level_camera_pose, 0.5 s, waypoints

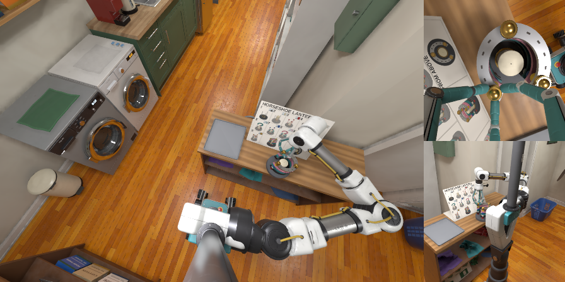R 424 863 325, 0 100 0, -96 0 -28, 19, tips 0 -16 199, 14 9 199, -13 9 199. Base. Camera 1011, -1 91 42, 100 1 0
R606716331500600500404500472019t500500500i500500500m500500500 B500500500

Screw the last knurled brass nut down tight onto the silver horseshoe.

R606716331500600500442500582005t500506498i491495497m509492496
